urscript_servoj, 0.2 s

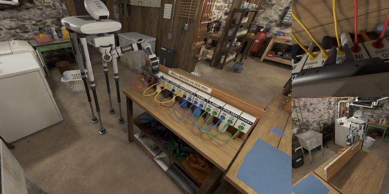R joints -62 108 97 94 87 90 60, 763 204 1005, 1 30 -95, -100 1 0, 24. Torso joints 668. Base. Camera 1478 -625 1625, -58 56 -59, 67 74 4
servoj([-1.0772, 1.8929, 1.6969, 1.6354, 1.5194, 1.5765, 1.0474])
rq_move(198)
set_torso([0.668])
set_base([0.000, 0.000, 0.0000])

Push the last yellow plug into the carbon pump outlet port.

set_base([0.000, 0.000, 0.0001])
